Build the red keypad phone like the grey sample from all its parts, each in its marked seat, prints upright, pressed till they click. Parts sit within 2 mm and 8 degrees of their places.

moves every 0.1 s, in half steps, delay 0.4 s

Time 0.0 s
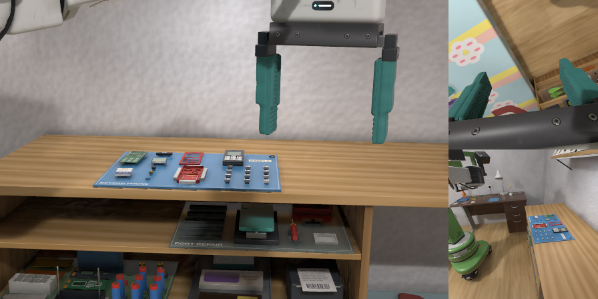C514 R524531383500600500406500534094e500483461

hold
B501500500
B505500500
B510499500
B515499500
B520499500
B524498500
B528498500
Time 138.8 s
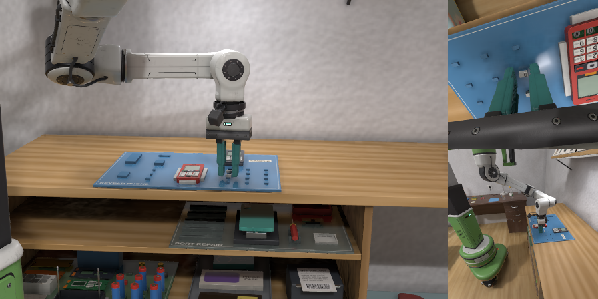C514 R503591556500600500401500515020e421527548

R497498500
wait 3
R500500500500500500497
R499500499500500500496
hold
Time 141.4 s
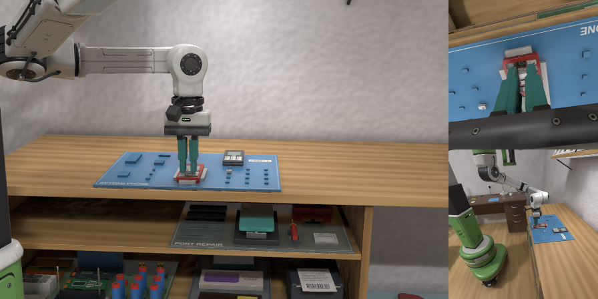C514 R482588552500600500400500508012e400523536

R498500477
R499502482
R500504494
R501506499
R500506500
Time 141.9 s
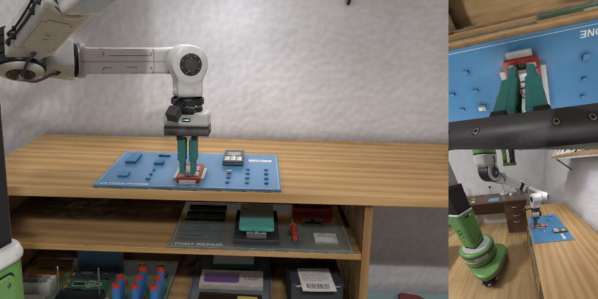C514 R481588549500600500400500507012e400523535

R500504500
R500502500
hold
hold
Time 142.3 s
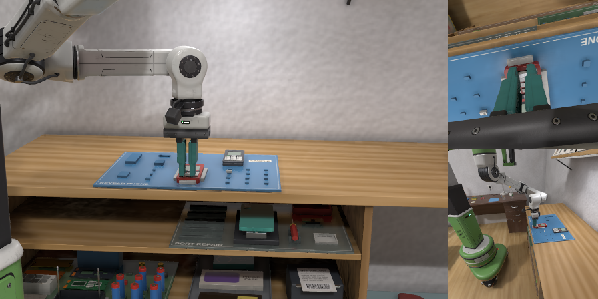C514 R481589548500600500400500507012e400524534

R501498499
R501496499
hold
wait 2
R500502500
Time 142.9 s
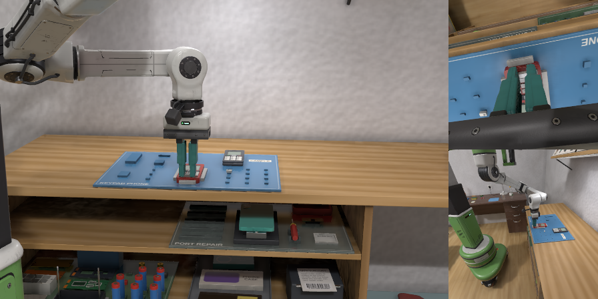C514 R481589548500600500400500507012e400524535

R500504500
hold
hold
R500500500500500500508
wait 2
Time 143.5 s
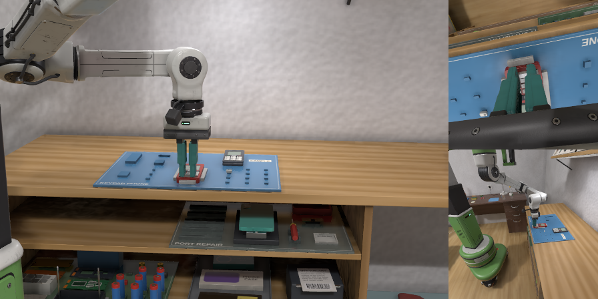C514 R481589548500600500400500507012e400524534

hold
R501498499
R510492499
R518488499
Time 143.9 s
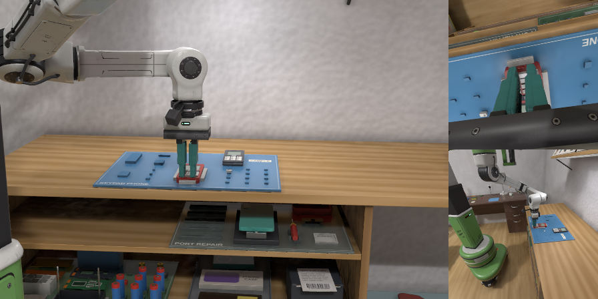C514 R481589548500600500400500507020e400524534

R517494497
R511504497
R506512500
R501516501
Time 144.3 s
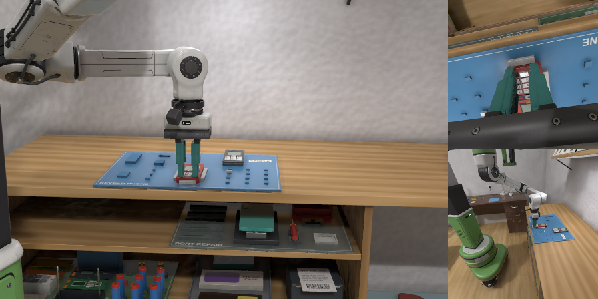C514 R483588548500600500400500507020e402524536

R500512500
hold
hold
R500498500
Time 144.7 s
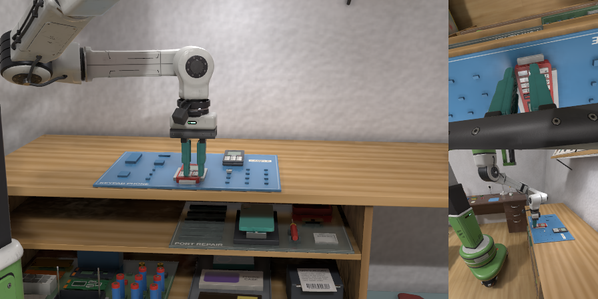C514 R485589548500600500400500507020e403526536

R503488503
R521482519500504500500
R542484537500506500500e542488540
R564492555500510500500e563490553
R574498565500510500500e576492555
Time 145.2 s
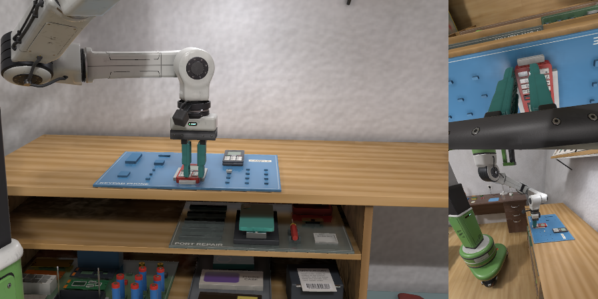C514 R485589548500600500400500507020e403525537

R568508556500510500500
R550514543501508499500
R527520522
R508520509
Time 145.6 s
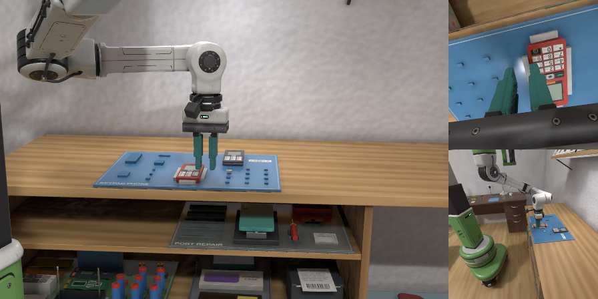C514 R495586557500600500401500513020e416523547

hold
hold
R499500499
hold
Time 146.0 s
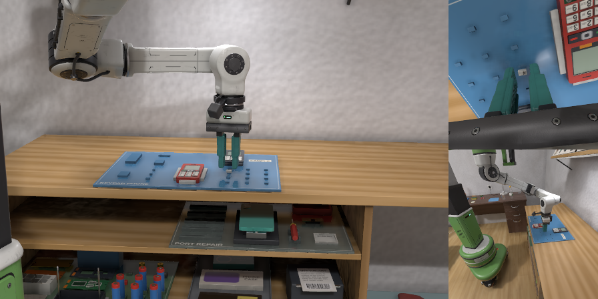C514 R504590565500600500401500517020e423525550

hold
R500498500500500500497
R500498500500500500496
hold
R500500500500500500497
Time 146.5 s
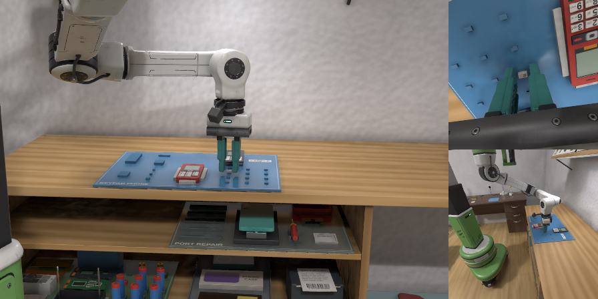C514 R504591565500600500401500517020e423525550

hold
R500500500500500500497
hold
hold
R493484493500498500500
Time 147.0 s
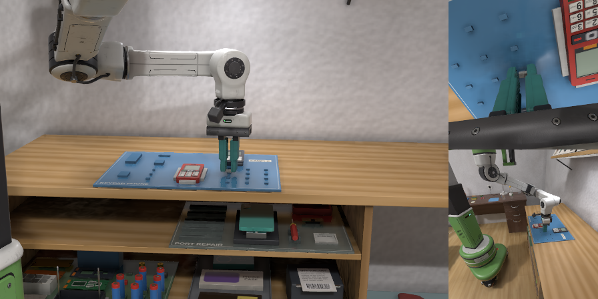C514 R504591565500600500401500517013e423525550

R480472486500496500500
R462474473500494500500
R447488462500492500500e445494472
R440496455500492500500
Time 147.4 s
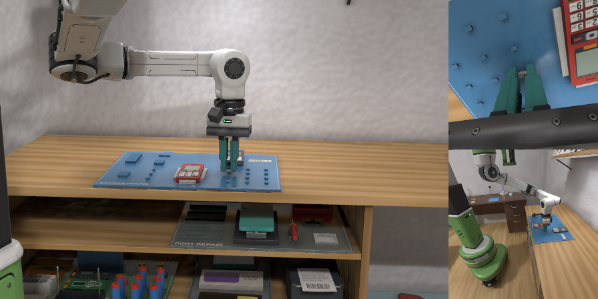C514 R504591565500600500401500517012e422525550

R441500457499492501500
R451504464499494501500
R465510475499494501500
R480508486
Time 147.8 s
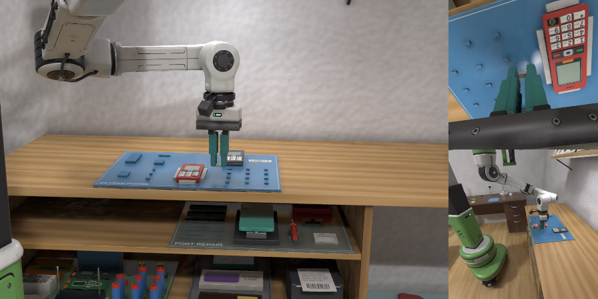C514 R493586557500600501401500511012e411523544

hold
hold
hold
R500500489
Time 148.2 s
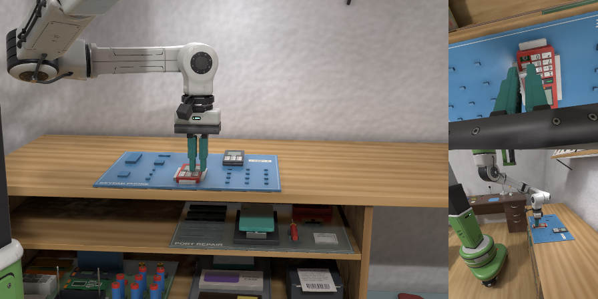C514 R486588552500600500400500507012e404524538

R498500477
R499502482
R499504493
R501506499
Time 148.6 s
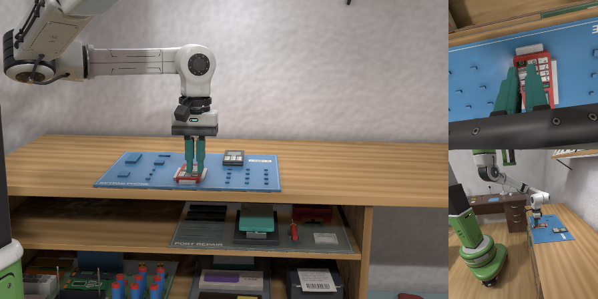C514 R485588551499600500400500507012e404525538

R500506500
R500504500
hold
hold
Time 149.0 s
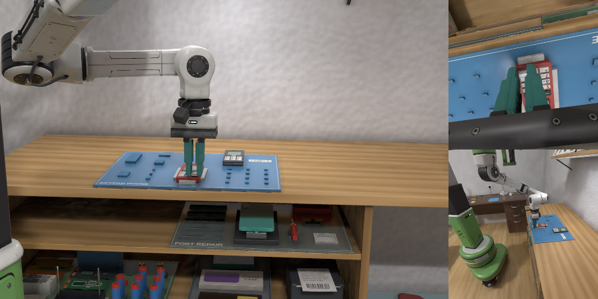C514 R485589548500600500400500507012e403525537

R500500500501500499507
hold
hold
hold
hold
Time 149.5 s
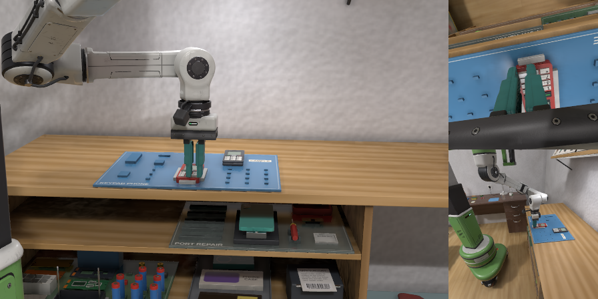C514 R485589548500600500400500507012e403526536

hold
R504496499
R516488499
R520488497
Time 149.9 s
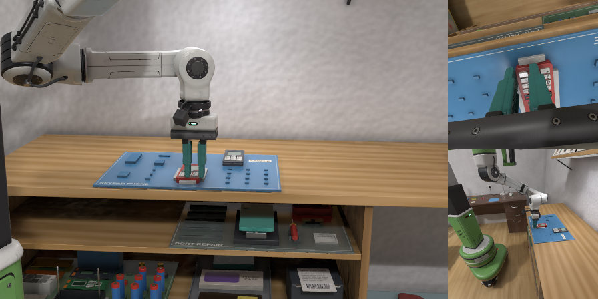C514 R485589548500600500400500507019e403526536

R514498497
R507510499
R503516500
R500514500
R500510500
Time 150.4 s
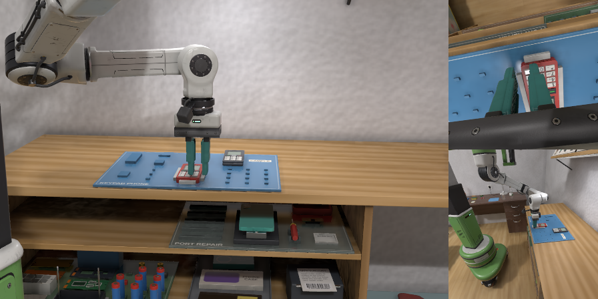C514 R488588548500600500400500507019e406526538

hold
hold
R500484500499500499540e498488507
R499458501499500499540
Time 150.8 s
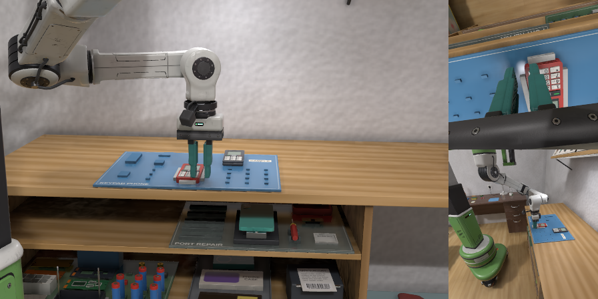C514 R488589548500600501400500507019e406527538

R489430508500500500540
R480420514500500500540
R476420518500500500539
R476424518
R480438517e483460505
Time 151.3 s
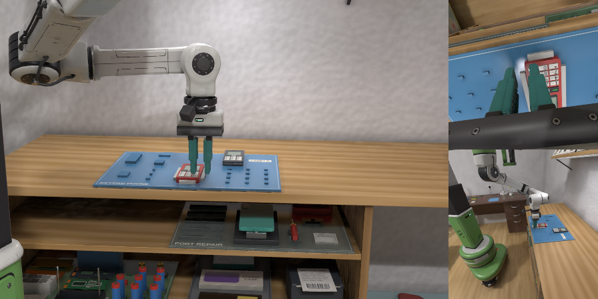C514 R488583548500600500400500507019e405523540

R486454511e489468505
R494476506
hold
hold
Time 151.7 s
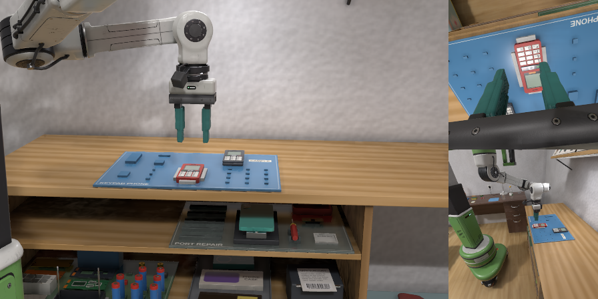C514 R483567552500600500400500507053e401514541

hold
hold
hold
hold
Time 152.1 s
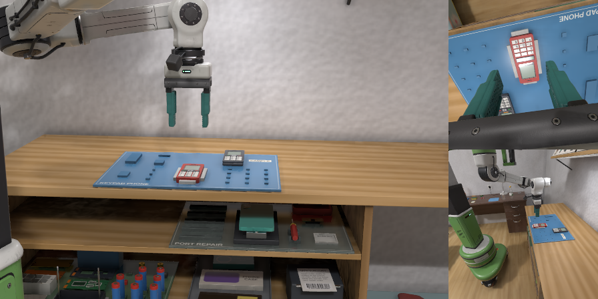C514 R482563553500600500400500507061e400512542

hold
hold
hold
hold
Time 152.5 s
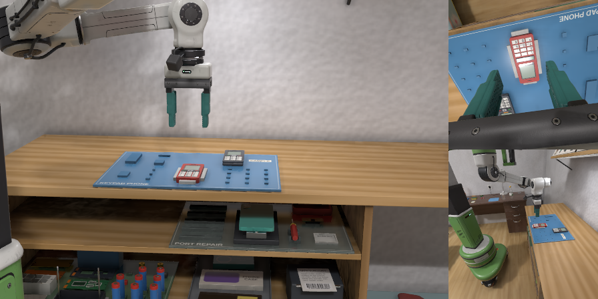C514 R482563553500600500400500507061e400512542

hold
hold
hold
hold
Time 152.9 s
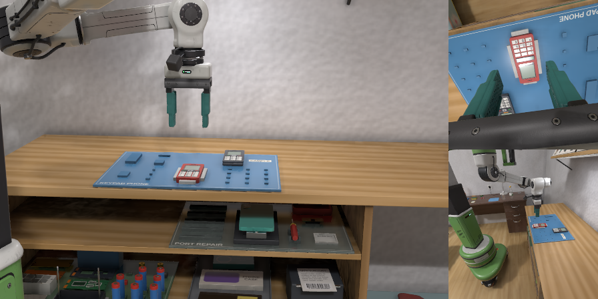C514 R482563553500600500400500507061e400512542

done
